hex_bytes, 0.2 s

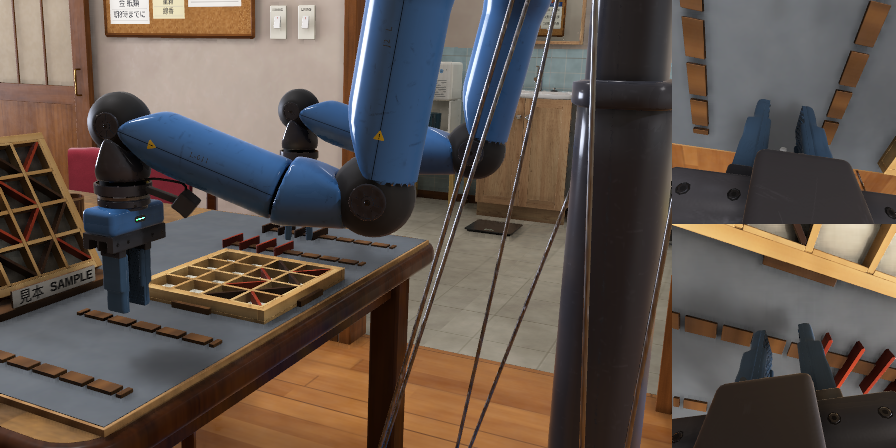R -64 336 1354, 0 100 -1, -100 0 1, 27. L -260 318 920, 0 100 0, 47 0 88, 26. Base. Camera 1120, 0 23 97, 100 -1 0

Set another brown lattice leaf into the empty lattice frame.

5A37978007F77F9980B72800800800800800800B90800800800
